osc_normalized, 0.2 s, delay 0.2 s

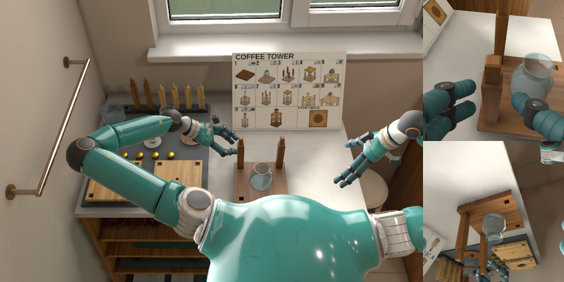R 328 -171 1037, 14 53 -84, -97 24 -1, 126, tips 0 -75 146, 12 74 147, -12 74 147. L 447 165 949, 16 -80 -58, -98 -19 -1, 33, tips 0 26 145, 12 -25 147, -12 -25 146. Base. Camera -471 95 1971, 67 10 -74, 11 -99 -4

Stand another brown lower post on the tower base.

[0.000, 0.000, 0.000, 0.000, 0.000, 0.000, -1.00, 0.000, 0.000, 0.000, 0.000, 0.000, 0.000, 0.000, 0.000, 0.000, -0.003, -0.001, 0.003, 0.000, 0.000, 0.000, 0.45, 0.000, 0.000, 0.000, 0.000, 0.000, 0.000, 0.000, 0.000, 0.000, 0.000, 0.000, 0.000]
